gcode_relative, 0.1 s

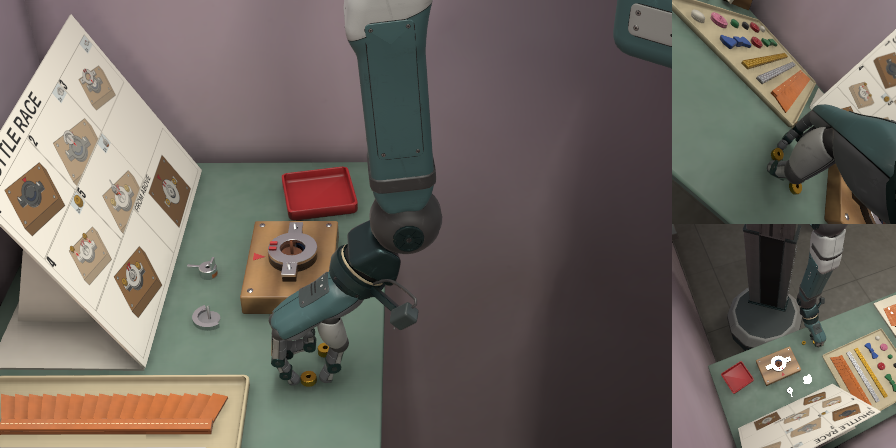R 389 324 15, 0 0 -100, 74 68 0, 12, tips 15 28 124, 16 65 126, 7 45 62. Base. Camera -212 913 861, 54 -59 -60, -75 -65 -4

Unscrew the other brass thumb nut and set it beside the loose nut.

G91 G1 X0.4 Y-0.2 Z7.0 A0.0 B0.0 C0.0 S13.6
M100 (middle) 0.0 -0.5 1.0
